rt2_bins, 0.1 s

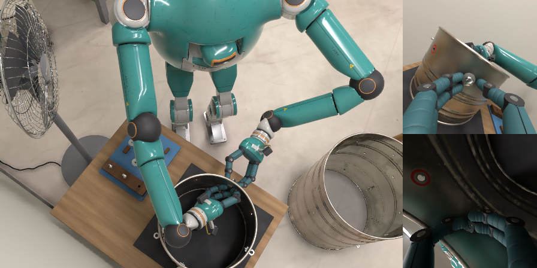R 552 -4 129, -50 75 -43, -33 -62 -71, 5, tips 0 -12 130, 12 5 129, -12 15 130. L 525 3 134, 74 -67 0, -57 -63 53, 23, tips 0 20 146, 12 -19 147, -12 -20 146. Base. Camera 782 -178 1253, -35 9 -93, 15 99 4

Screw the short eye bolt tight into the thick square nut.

0 128 128 128 128 128 128 255 128 128 128 128 128 128 128 128 128 127 128 128 99 156 127 209 128 128 128 128 128 128 128 128 128 128 128 128
